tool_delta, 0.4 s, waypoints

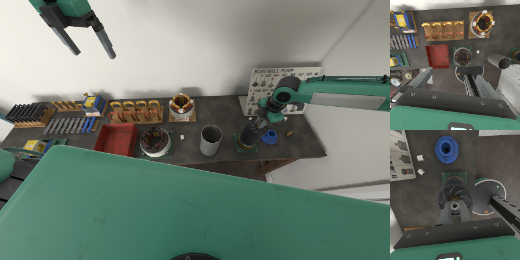R 310 522 338, 0 100 0, 20 0 -98, 21. L -307 220 399, 0 100 0, 98 0 -18, 110. Base. Camera 744, 0 87 50, 100 0 0

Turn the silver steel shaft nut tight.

R503502500499501602490 L499502498500500500500 B500500500
